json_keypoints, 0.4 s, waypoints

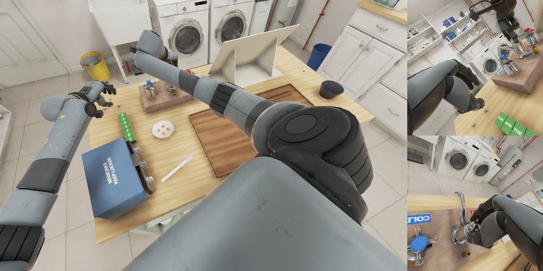R 729 -358 141, 1 1 -100, 49 -87 -1, 25, tips 16 25 124, 25 68 125, 6 66 124, -13 41 59. L 745 -79 148, 33 -33 -89, -62 63 -47, 32, tips 17 -23 124, 26 -71 125, 6 -71 124, -15 -71 121. Base. Head -40 57. Camera 104 -45 634, 42 -36 -83, -65 -76 0
{"right": {"points": [728.6, -359.8, 260.5, 718.1, -338.4, 140.8, 740.4, -377.8, 140.3], "thumb": [16.0, 25.2, 123.8], "index": [25.4, 68.0, 124.9], "middle": [5.6, 66.0, 124.3], "ring": [-13.3, 40.6, 58.9]}, "left": {"points": [705.2, -39.4, 253.8, 728.6, -62.7, 135.6, 760.5, -95.3, 159.6], "thumb": [17.1, -22.7, 123.8], "index": [25.7, -70.8, 124.7], "middle": [5.6, -70.7, 124.4], "ring": [-14.7, -71.1, 121.1]}, "base": [0.0, 0.0, 0.000], "head": [-0.703, 0.987]}

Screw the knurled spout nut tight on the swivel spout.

{"right": {"points": [728.8, -360.3, 260.9, 703.0, -352.0, 141.0, 755.0, -363.1, 140.8], "thumb": [16.9, 21.1, 123.8], "index": [25.5, 70.9, 124.8], "middle": [5.6, 71.0, 124.3], "ring": [-13.3, 39.6, 65.0]}, "left": {"points": [705.1, -39.6, 254.2, 728.5, -62.8, 135.9, 760.5, -95.5, 160.0], "thumb": [17.2, -22.4, 123.9], "index": [25.5, -70.9, 124.7], "middle": [5.6, -70.1, 124.6], "ring": [-15.1, -71.0, 121.2]}}
